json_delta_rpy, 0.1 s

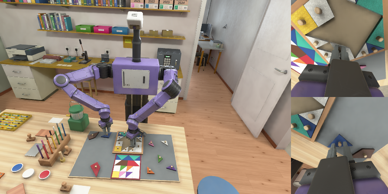R 269 -212 50, 0 0 -100, 71 -71 0, 23. L 361 2 38, 0 0 -100, -79 62 0, 10. Base. Camera 1161 67 907, -86 1 -51, -1 100 4

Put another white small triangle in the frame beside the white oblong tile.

{"left": {"grip": 0.24}}
